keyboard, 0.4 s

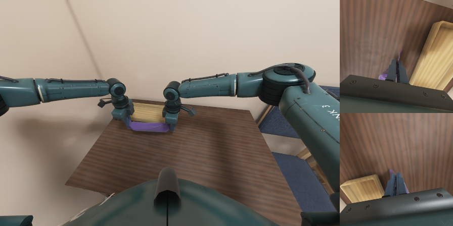R 14 441 360, 1 100 -1, -17 -1 -98, 4. L -213 442 389, 0 100 -1, 17 1 99, 5. Base. Camera 1327, 0 69 73, 100 0 0

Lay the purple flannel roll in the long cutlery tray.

R> a50 w28 q1 x1 L> a49 w25 x1
